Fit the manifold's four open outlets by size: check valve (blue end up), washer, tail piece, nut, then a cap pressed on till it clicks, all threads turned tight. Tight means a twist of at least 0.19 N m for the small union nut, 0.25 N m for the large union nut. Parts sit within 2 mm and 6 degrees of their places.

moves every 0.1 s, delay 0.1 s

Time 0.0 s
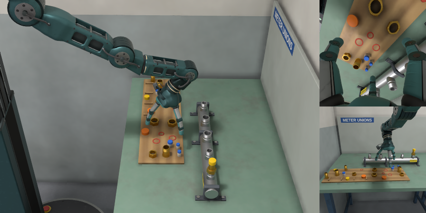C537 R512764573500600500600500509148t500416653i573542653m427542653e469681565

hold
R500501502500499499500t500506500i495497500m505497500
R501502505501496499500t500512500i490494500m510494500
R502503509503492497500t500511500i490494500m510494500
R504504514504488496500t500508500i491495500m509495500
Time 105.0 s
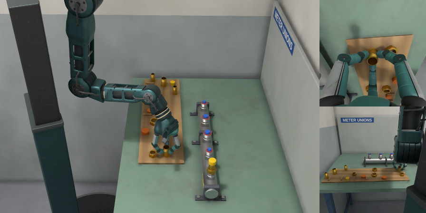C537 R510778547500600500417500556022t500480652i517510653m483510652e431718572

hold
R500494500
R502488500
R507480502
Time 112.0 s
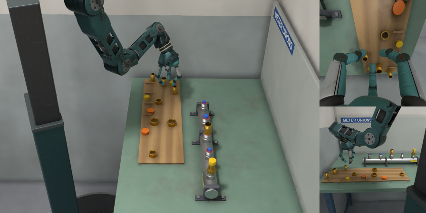C537 R512763646501600499417501556037t500473652i523513653m477513652e461710601

R485511539
R488509530
R491506521
R495504513
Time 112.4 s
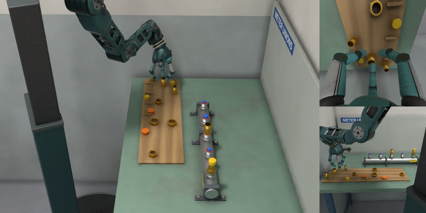C537 R505768661500600499417501556037t500473652i523513653m477513652e462704613

R498503506
R499502502
hold
hold
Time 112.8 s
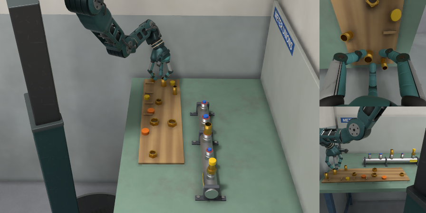C537 R503769666500600500417501556037t500473652i523513653m477513652e462702616

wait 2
R501496501500498500500
R503493503500496500500
R507493507500492500500
R509496511500490500500
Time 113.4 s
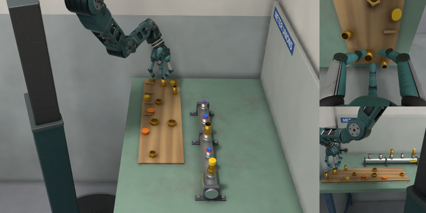C537 R504768667500600500415500553037t500473652i523513653m477513652e462702616

R509500510500491500500
R507505508500493500500
R504506504500495500500
R502504502
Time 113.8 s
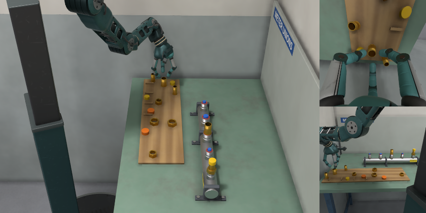C537 R507768671500600500409500542037t500473652i523513653m477513652e464699619

R500503500
R500501500
hold
hold
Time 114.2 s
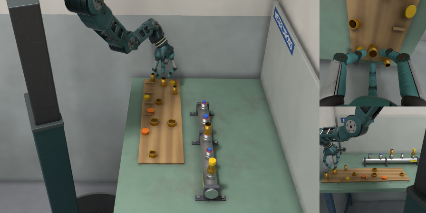C537 R508769671500600500408500540037t500473652i523513653m477513652e465698620

hold
R500503500
R500507500
R500512501
R500515501
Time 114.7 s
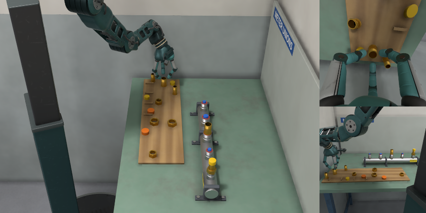C537 R508771671500600500408500540037t500473652i523513653m477513652e465698620

R500515501
R500513501
R500509500
R500506500
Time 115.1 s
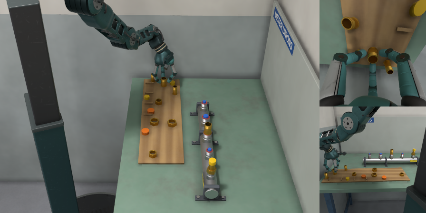C537 R508777672500600500409500540037t500473652i523513653m477513652e466696623

hold
hold
hold
Rt500505500i495497500m504498500
hold
